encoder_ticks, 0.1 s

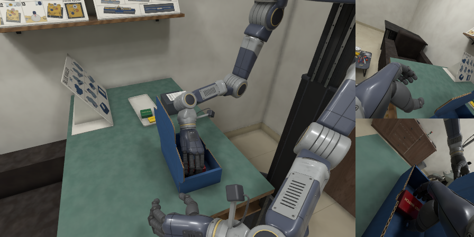R joints -8 26 -11 67 44 -69 -79, 508 32 825, 18 11 -98, 5 99 12, 65, tips 15 7 124, 21 86 125, 4 87 126, -13 87 122, -27 89 109. L joints 18 47 13 34 62 -76 -21, 654 207 942, -4 -90 -43, -100 5 0, 48, tips 15 -15 124, 21 -78 126, 4 -78 125, -13 -79 121, -28 -81 109. Torso joints 645. Base. Camera 732 482 1387, -29 -77 -57, -93 37 -2
1960,2342,1921,2807,2553,1259,1153,65,15,7,124,21,86,125,4,87,126,-13,87,122,-27,89,109,2258,2586,2194,2436,2756,1182,1809,48,15,-15,124,21,-78,126,4,-78,125,-13,-79,121,-28,-81,109,645,0,0,2048

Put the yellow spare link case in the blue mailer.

1962,2350,1916,2860,2532,1216,1199,65,15,7,124,21,86,125,4,87,126,-13,88,122,-27,89,110,2258,2586,2194,2436,2756,1182,1809,48,15,-15,124,21,-78,126,4,-78,125,-13,-79,121,-27,-81,109,645,0,0,2048
